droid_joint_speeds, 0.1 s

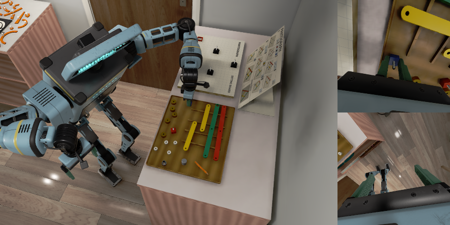R joints 19 125 30 118 126 -86 40, 394 -338 236, 0 0 -100, 0 -100 0, 110. L joints 127 63 -101 119 -90 84 81, 448 301 27, 0 0 -100, 43 -90 0, 24. Torso joints 345. Base. Camera 994 -493 1239, -39 45 -80, 78 62 -4

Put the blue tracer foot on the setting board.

[0.02, 0.00, 0.00, -0.01, 0.01, -0.02, 0.00, 0.00, 0.28, 0.00, -0.08, 0.02, 0.18, 0.08, 0.00, 0.83, -0.006, 0.000, 0.000, 0.00]
